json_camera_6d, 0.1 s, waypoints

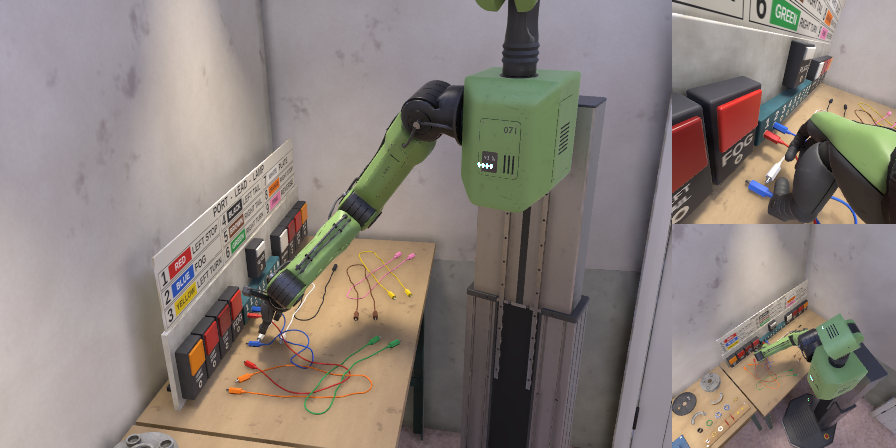R -184 256 1529, -31 84 44, 3 -46 89, 13, tips 17 27 106, 18 67 108, 6 43 74, -10 40 66. Base. Camera 877, -4 -92 -39
{"arm": {"position": [-0.184, 0.256, 1.529], "rotation": [-0.949, -0.292, -0.119, 0.030, -0.458, 0.888], "gripper": 0.013, "thumb": [0.017, 0.027, 0.106], "index": [0.018, 0.067, 0.108], "middle": [0.006, 0.043, 0.074], "ring": [-0.010, 0.040, 0.066]}, "base": [0.000, 0.000, 0.000]}

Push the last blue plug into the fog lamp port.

{"arm": {"position": [-0.185, 0.265, 1.532], "rotation": [-0.954, -0.278, -0.114, 0.026, -0.453, 0.891], "gripper": 0.014, "thumb": [0.017, 0.027, 0.106], "index": [0.018, 0.067, 0.108], "middle": [0.006, 0.043, 0.074], "ring": [-0.010, 0.040, 0.066]}, "base": [0.000, 0.000, 0.000]}
